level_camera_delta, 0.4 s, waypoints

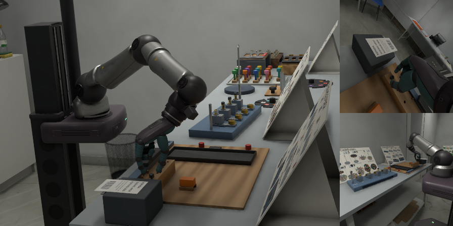R -80 489 1305, -7 100 -2, -98 -7 -21, 14, tips 15 27 124, 15 67 126, 6 44 74, -10 40 66, -21 39 59. Base. Camera 568, -2 25 97, 100 6 0

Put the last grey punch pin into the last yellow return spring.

R501513500500500500499t500500500i500500500m500500500r500500500l500500499 B500500500
